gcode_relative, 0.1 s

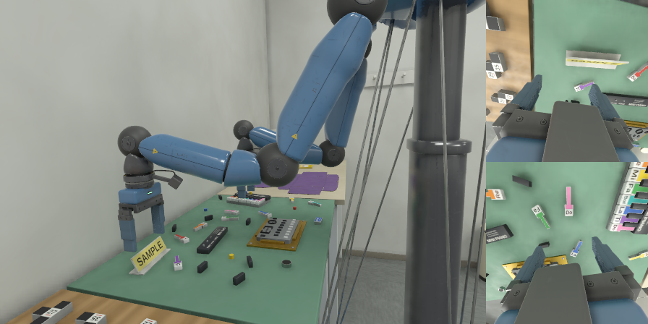R 448 -110 896, 0 0 -100, 0 -100 0, 94. L 546 343 897, 0 0 -100, 0 -100 0, 94. Base. Camera 95 885 1161, 34 -93 -15, -94 -33 -5

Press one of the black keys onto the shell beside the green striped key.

T1 G91 G1 X-0.8 Y-0.1 Z-2.1
T2 G91 G1 X0.0 Y0.0 Z-2.1
